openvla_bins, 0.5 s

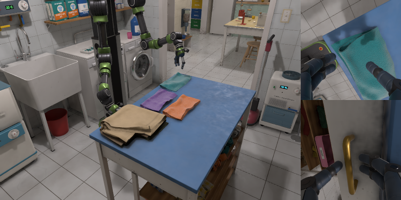R -162 128 1492, 80 50 -33, 20 -74 -64, 30, tips 0 -24 146, 12 23 147, -12 23 147. L 243 -283 1797, 4 86 51, 40 45 -80, 57, tips 0 38 145, 12 -36 147, -12 -36 147. Base. Camera 1638, -3 -86 -51

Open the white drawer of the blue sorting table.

128 130 128 128 128 128 35 128 134 127 128 123 128 128 124 128 128 128 128 128 128 128 116 128 128 128 128 128 128 128 128 128 128 128 128
